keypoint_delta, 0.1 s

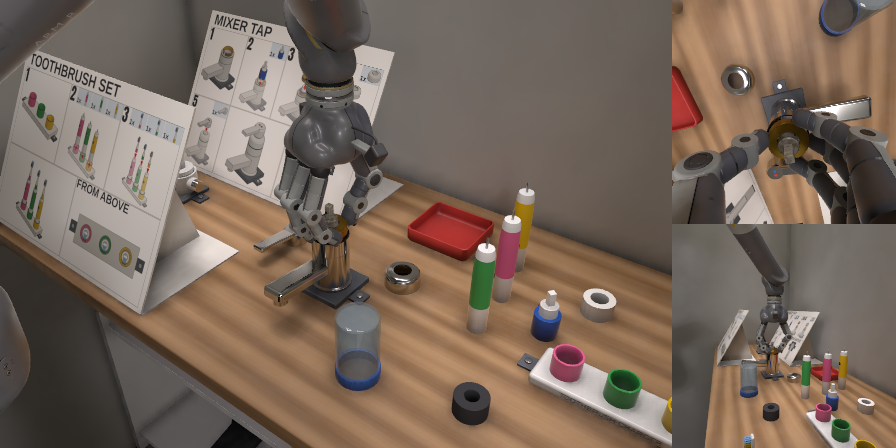R -16 499 750, -1 100 0, -83 -1 -56, 42, tips 0 -29 175, 30 17 175, 0 37 179, -30 18 175. Base. Camera 616, -1 56 83, 100 2 0

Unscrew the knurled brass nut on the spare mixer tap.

R497500501476499504527500495t500525490i500495498m500471492r500494498 B500500500
